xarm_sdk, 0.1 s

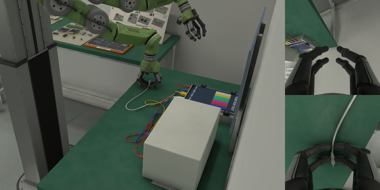R 389 250 -2, 0 0 -100, -97 -25 0, 5, tips 18 -11 131, 18 10 131, -18 11 131, -18 -11 131. L 542 542 191, 62 -25 -74, 38 93 0, 20, tips 18 18 147, 18 -18 147, -18 -18 147, -18 18 146. Base. Camera 859 -959 769, -32 78 -54, 91 40 3
right.set_servo_cartesian([388.6, 250.2, -2.1, -180.0, 0.1, -75.4])
right.set_gripper_position(33)
right.move_thumb(18.1, -10.7, 130.7)
right.move_index(18.4, 10.3, 130.6)
right.move_middle(-18.4, 11.3, 131.0)
right.move_ring(-18.4, -11.3, 131.2)
left.set_servo_cartesian([542.5, 541.7, 190.9, -179.8, 42.0, 158.0])
left.set_gripper_position(136)
left.move_thumb(18.4, 18.1, 146.7)
left.move_index(18.4, -18.0, 146.8)
left.move_middle(-18.4, -17.6, 146.7)
left.move_ring(-18.4, 17.7, 146.5)
base.move(0.0, 0.0, 0.0)

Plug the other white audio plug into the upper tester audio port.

right.set_servo_cartesian([388.3, 249.9, -2.7, -180.0, 0.0, -75.4])
right.set_gripper_position(1)
right.move_thumb(18.1, -6.7, 130.6)
right.move_index(18.4, 5.3, 130.6)
right.move_middle(-18.4, 12.5, 130.8)
right.move_ring(-18.4, -11.0, 130.7)
left.set_servo_cartesian([542.5, 541.8, 190.9, -179.8, 42.0, 158.0])
left.move_thumb(18.7, 17.9, 146.8)
left.move_index(18.4, -18.5, 146.7)
left.move_middle(-18.4, -17.5, 146.7)
left.move_ring(-18.4, 18.0, 146.6)
